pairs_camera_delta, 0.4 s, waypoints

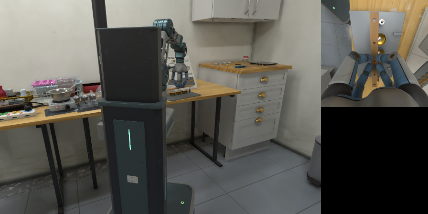R 141 -160 1482, 2 95 31, 24 -31 92, 19, tips 0 -19 158, 19 0 159, 0 19 158, -19 0 158. Base. Camera 391, -2 -95 -31

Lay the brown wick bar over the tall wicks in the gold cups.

position x=-8 y=-5 z=+14 rotation rx=+0.0 ry=+1.4 rz=+0.5 grip=-15 thumb thumb_x=+0 thumb_y=+9 thumb_z=-5 index index_x=-15 index_y=+0 index_z=-8 middle middle_x=+0 middle_y=-13 middle_z=-7 ring ring_x=+14 ring_y=+0 ring_z=-7 | base forward=+0 left=+0 turn_left=+0.0
